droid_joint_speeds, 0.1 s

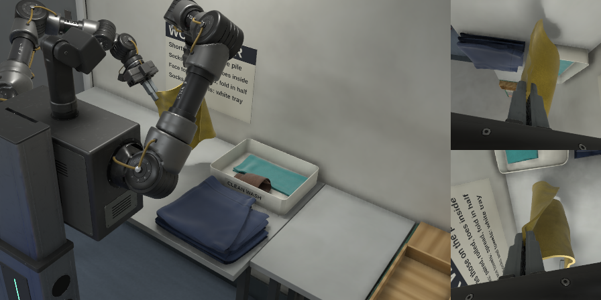R joints 138 4 -115 84 -65 30 79, 585 -40 1127, 35 8 -93, -93 -4 -36, 3. L joints 121 38 -125 100 -19 40 78, 547 120 1011, -6 -74 -67, 99 -12 5, 3. Torso joints 625. Base. Camera -718 -937 1847, 72 44 -54, 55 -84 5

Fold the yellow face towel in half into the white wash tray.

[-0.03, 0.08, -0.03, 0.06, 0.03, -0.05, -0.03, 1.00, 0.22, -0.12, 0.12, 0.08, -0.48, -0.29, 0.13, 1.00, 0.000, 0.000, 0.000, 0.00]
